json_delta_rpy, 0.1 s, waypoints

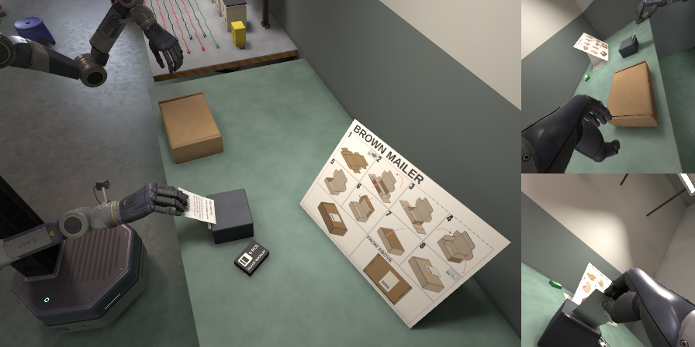R 584 -271 147, 85 7 -52, 52 4 85, 0, tips 16 47 121, 22 55 126, 3 54 126, -12 45 119, -27 48 109. L 540 302 168, 6 -7 -100, -67 74 -9, 39, tips 15 -20 124, 21 -74 126, 4 -74 125, -13 -75 122, -27 -77 109. Base. Camera 710 -784 838, 9 63 -77, 99 -15 0

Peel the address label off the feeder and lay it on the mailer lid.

{"right": {"position": {"x": -3.0, "y": 0.4, "z": 4.3}, "rotation": {"roll": 0.0, "pitch": 0.7, "yaw": 0.1}, "thumb": {"thumb_x": 4.7, "thumb_y": 30.0, "thumb_z": -18.5}, "index": {"index_x": -3.2, "index_y": -28.9, "index_z": -15.9}, "middle": {"middle_x": 2.7, "middle_y": -15.9, "middle_z": -9.0}, "ring": {"ring_x": -0.1, "ring_y": 0.2, "ring_z": 0.1}, "little": {"little_x": 0.1, "little_y": -0.1, "little_z": -0.1}}, "left": {"position": {"x": -0.4, "y": -0.2, "z": 0.4}, "rotation": {"roll": -0.3, "pitch": -0.2, "yaw": -0.1}, "thumb": {"thumb_x": 0.1, "thumb_y": 0.8, "thumb_z": 0.0}, "index": {"index_x": 0.0, "index_y": -0.1, "index_z": -0.8}, "middle": {"middle_x": 0.0, "middle_y": -0.2, "middle_z": 0.0}, "ring": {"ring_x": 0.0, "ring_y": -0.5, "ring_z": 0.0}, "little": {"little_x": -0.1, "little_y": -0.6, "little_z": 0.0}}, "base": {"forward": 0.8, "left": 0.2, "turn_left": 0.0}}
